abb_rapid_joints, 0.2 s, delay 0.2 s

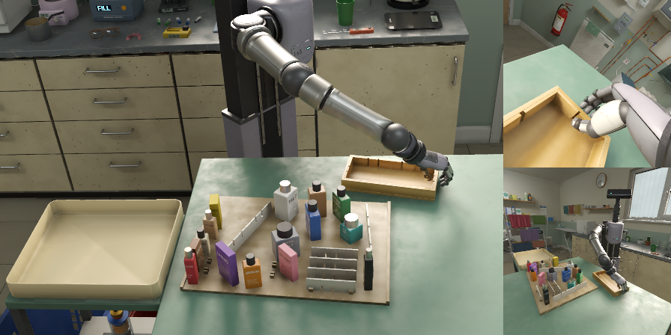R joints 87 18 61 43 -27 -36 -41, 659 -33 37, -9 25 -97, 77 63 9, 19, tips 13 24 104, 17 55 106, 4 55 105, -10 56 102. Torso joints 816. Base. Camera 1489 -1271 1102, -66 50 -57, 65 76 -8
MoveAbsJ [86.7,18.1,60.5,43.1,-27.2,-35.9,-41.2], vmax, fine, tool0;
g_MoveTo 19.0;
Set_thumb [13.3,23.5,104.1];
Set_index [17.3,55.4,105.7];
Set_middle [4.1,54.9,105.3];
Set_ring [-10.5,55.5,102.1];
Set_torso [816.4];
Set_base [0.0,0.0,0.0];

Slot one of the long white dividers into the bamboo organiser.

MoveAbsJ [93.1,20.2,58.1,49.0,-27.7,-36.2,-36.6], vmax, fine, tool0;
g_MoveTo 19.5;
Set_thumb [13.1,23.3,104.1];
Set_index [17.3,55.6,105.7];
Set_middle [3.6,54.8,105.3];
Set_ring [-10.5,55.7,102.0];
Set_base [-0.1,0.0,0.0];
